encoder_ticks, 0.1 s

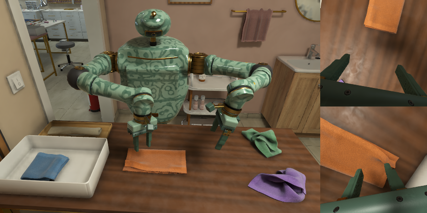R joints 106 12 -100 89 122 -99 68, 504 -12 107, 10 -3 -99, 63 -77 9, 47. L joints 106 59 -91 99 138 -102 -18, 497 281 161, 0 -26 -97, -100 -1 0, 100. Torso joints 296. Base. Camera 1153 99 686, -86 -5 -51, -6 100 0
3260,2180,911,3058,3432,925,2820,47,3255,2725,1012,3176,3615,884,1844,100,296,0,0,2048

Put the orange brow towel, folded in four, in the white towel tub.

3272,2155,900,3027,3462,934,2902,47,3255,2724,1012,3176,3615,883,1845,100,296,0,0,2048
